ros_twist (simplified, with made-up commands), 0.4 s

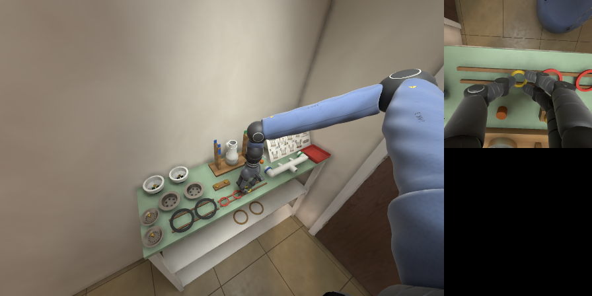R 634 -228 32, 1 0 -100, -35 94 0, 13, tips 0 -16 177, 15 21 178, -15 20 178. Base. Head -8 38. Camera 142 -18 715, 78 -10 -62, -13 -99 0

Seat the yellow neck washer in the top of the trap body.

twist: {linear: {x: -0.001, y: -0.001, z: 0.037}, angular: {x: 0.00, y: 0.00, z: 0.00}}
gripper: {position: 0.010}
thumb: {thumb_x: 0.000, thumb_y: 0.000, thumb_z: 0.000}
index: {index_x: 0.000, index_y: 0.000, index_z: 0.000}
middle: {middle_x: 0.000, middle_y: 0.000, middle_z: 0.000}
cmd_vel: {linear: {x: 0.000, y: 0.000}, angular: {z: 0.000}}
head: {pan: 0.00, tilt: 0.00}
